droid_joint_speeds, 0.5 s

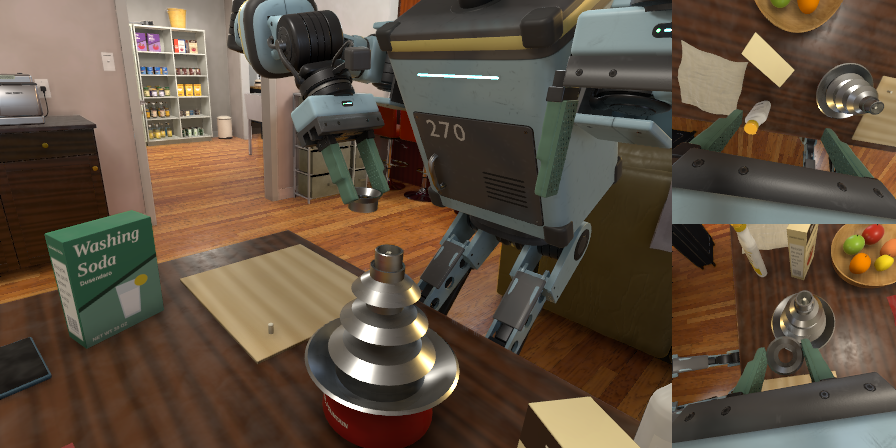R joints 132 15 -99 98 109 -52 163, 460 98 263, -6 53 -85, 100 9 -1, 47. L joints 138 69 -89 107 101 -104 39, 464 386 326, 0 0 -100, 0 -100 0, 110. Torso joints 348. Camera 798 474 407, -57 -74 -36, -79 61 3

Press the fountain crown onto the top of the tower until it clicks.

[-0.08, -0.57, 0.04, -0.80, 0.13, -0.11, -0.25, 0.67, 0.01, 0.00, 0.01, 0.00, 0.01, -0.01, 0.01, 0.00, -0.004]
